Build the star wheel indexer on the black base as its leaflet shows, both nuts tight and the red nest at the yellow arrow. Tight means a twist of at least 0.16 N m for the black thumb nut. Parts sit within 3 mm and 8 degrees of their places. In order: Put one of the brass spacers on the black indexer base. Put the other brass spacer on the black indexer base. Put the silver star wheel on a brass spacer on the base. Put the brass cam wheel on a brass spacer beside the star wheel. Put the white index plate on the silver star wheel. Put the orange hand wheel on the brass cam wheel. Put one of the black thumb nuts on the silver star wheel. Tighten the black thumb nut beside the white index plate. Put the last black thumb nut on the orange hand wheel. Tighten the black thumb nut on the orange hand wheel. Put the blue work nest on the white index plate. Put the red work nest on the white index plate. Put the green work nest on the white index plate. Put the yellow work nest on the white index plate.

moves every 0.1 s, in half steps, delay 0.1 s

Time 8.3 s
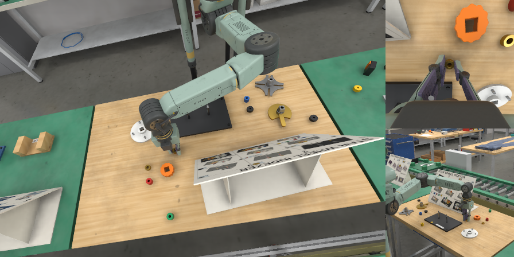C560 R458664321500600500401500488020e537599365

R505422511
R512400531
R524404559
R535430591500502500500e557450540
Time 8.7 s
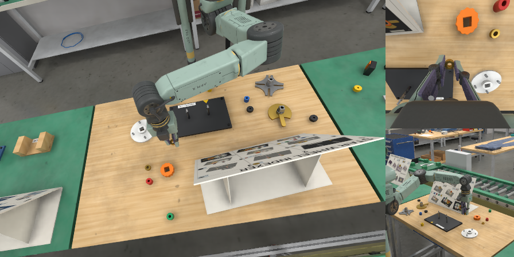C560 R460646325500600500401500488020e538592368

R543464610e572462547
R547486622502502499500e575492542
R542502608504502499500e565524527
R532514581504502499500e547528517
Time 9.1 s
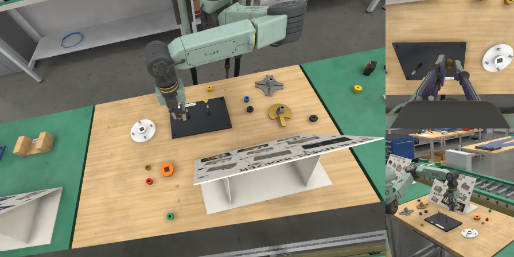C560 R469639348500600499401500489020e552585377

R521514549
R508508521
hold
R500502500
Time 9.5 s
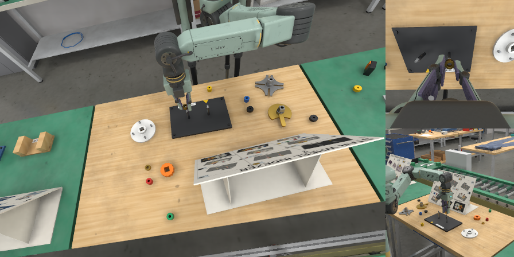C560 R472641357500600500401500490020e559588379

hold
R501504502
R501510502
R503520500
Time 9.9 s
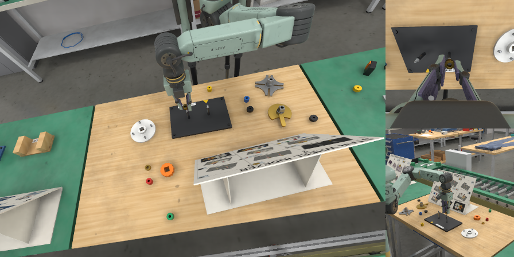C560 R472642357500600501401500490020e559588379

R503532500498500501500
R500540500
R500546500
R500552500
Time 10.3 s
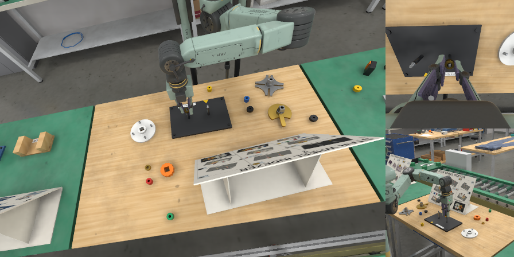C560 R472649357500600500401500490020e560591379

R500556500
R500550500
R500536500
R500518500
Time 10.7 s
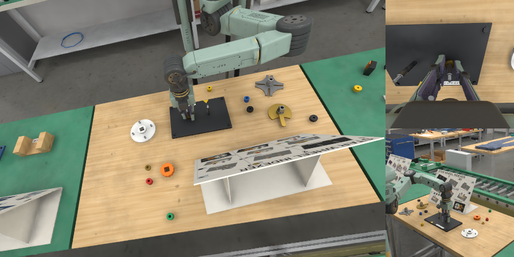C560 R472660357500600500401500489020e560596378

hold
hold
R500500500
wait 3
R500500500500500500524
hold
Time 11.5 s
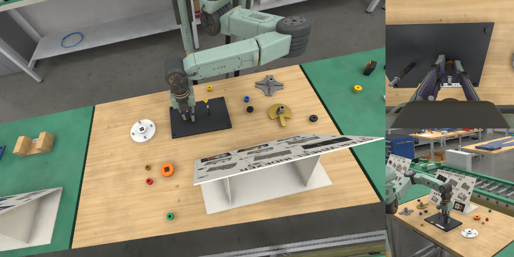C560 R472661357500600500401500490020e561597377

hold
hold
hold
hold
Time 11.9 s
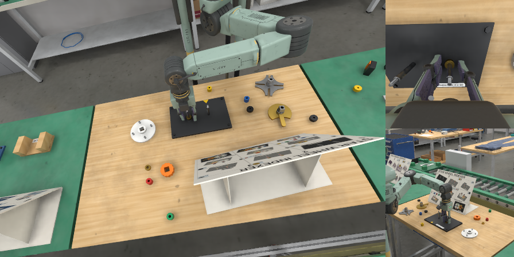C560 R472661357500600500401500490041e561597377

R500490500
R500464500
R500432500
R498398497
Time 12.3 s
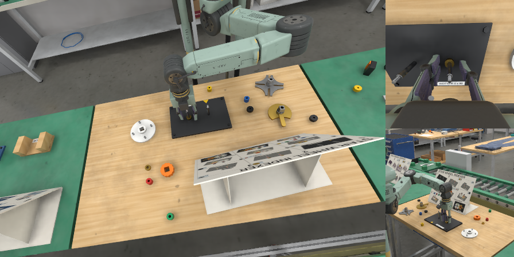C560 R472658357500600500401500490044e561596378

R486394481
R458422446
R432456414
R418482399
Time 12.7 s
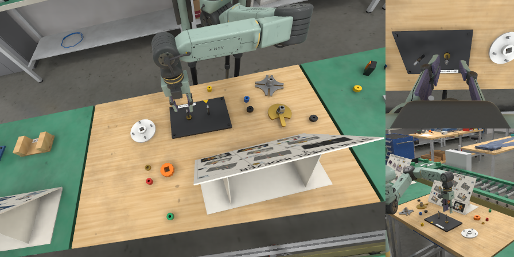C560 R469638352500600500401500489044e555587377

R417496397
R419502396
R418508394
R420516398
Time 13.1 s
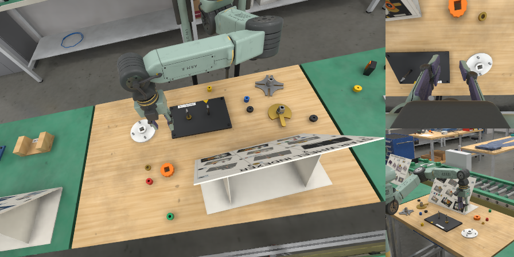C560 R452636331500600501401500490044e533588367

R421532399
R431556412
R448572432
R468574459
